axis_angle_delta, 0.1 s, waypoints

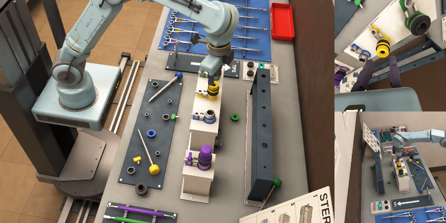R 618 -77 209, 10 -4 -99, 38 93 0, 38. Base. Camera 606 -826 917, -12 62 -77, 98 19 0

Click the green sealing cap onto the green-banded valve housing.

position: 0.0 0.0 2.0; rotation: -0.68 -0.67 0.30 0.6
base: 0.0 0.0 0.0
